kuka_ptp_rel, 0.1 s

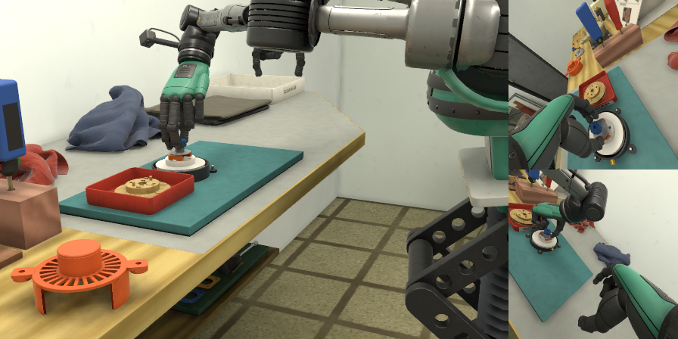R joints 104 80 -78 135 -104 76 -131, 429 -217 179, 0 1 -100, 99 16 0, 44, tips 15 6 125, 15 87 125, 7 43 74, -10 40 66, -22 39 60. L joints 102 -4 -99 53 77 -116 142, 561 20 85, 0 -1 -100, 0 -100 1, 32, tips 15 -24 124, 24 -71 125, 6 -70 125, -10 -40 66, -22 -39 60. Torso joints 229. Base. Camera 170 1009 339, 24 -93 -28, -97 -24 -2

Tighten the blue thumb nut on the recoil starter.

R: PTP_REL {A1 0.02, A2 -0.09, A3 0.01, A4 0.02, A5 -0.02, A6 0.07, A7 0.08}
R: GRIP(44.4)
L: PTP_REL {A1 0.08, A2 0.21, A3 0.07, A4 0.23, A5 0.01, A6 -0.05, A7 0.00}
L: GRIP(26.3)
L: SET_thumb({thumb_x -0.1, thumb_y -5.3, thumb_z 0.0})
L: SET_index({index_x 0.2, index_y 5.2, index_z -0.3})
L: SET_middle({middle_x 0.0, middle_y 5.0, middle_z -0.4})
